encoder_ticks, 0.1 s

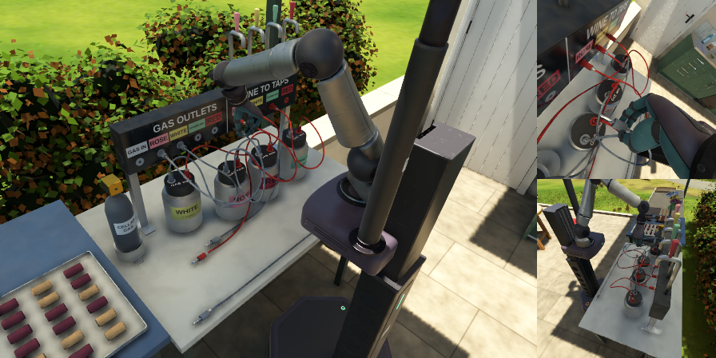R joints -61 32 -55 98 0 67 105, 483 77 366, 4 18 -98, -8 -98 -19, 10, tips 15 35 123, 24 62 125, 6 59 125, -10 43 56, -22 42 51. Torso joints 770. Base. Camera -287 766 993, 53 -57 -62, -70 -71 5
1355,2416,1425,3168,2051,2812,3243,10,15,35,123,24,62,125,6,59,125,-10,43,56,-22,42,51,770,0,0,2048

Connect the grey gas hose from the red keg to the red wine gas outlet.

1462,2516,1484,3093,2113,2752,3202,0,18,59,113,22,50,121,6,48,119,-10,43,56,-21,41,51,770,0,0,2048
